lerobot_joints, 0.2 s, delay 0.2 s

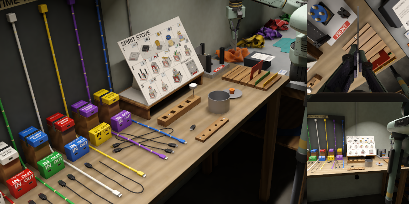R joints 63 111 -64 98 -64 111 -101, 662 -71 1072, -1 1 -100, -57 -82 0, 1. Torso joints 618. Base. Camera -483 1326 1703, 70 -52 -49, -63 -78 -8
{"j1.pos": 63.2, "j2.pos": 110.5, "j3.pos": -64.4, "j4.pos": 98.0, "j5.pos": -63.8, "j6.pos": 110.6, "j7.pos": -100.9, "grip.pos": 1, "t1.pos": 618.4, "forward.pos": 0.0, "left.pos": 0.0, "turn_left.pos": 0.0}

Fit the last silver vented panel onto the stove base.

{"j1.pos": 48.2, "j2.pos": 111.2, "j3.pos": -70.7, "j4.pos": 74.2, "j5.pos": -73.1, "j6.pos": 113.1, "j7.pos": -145.4, "grip.pos": 0, "t1.pos": 618.0, "forward.pos": 0.1, "left.pos": 0.0, "turn_left.pos": 0.0}
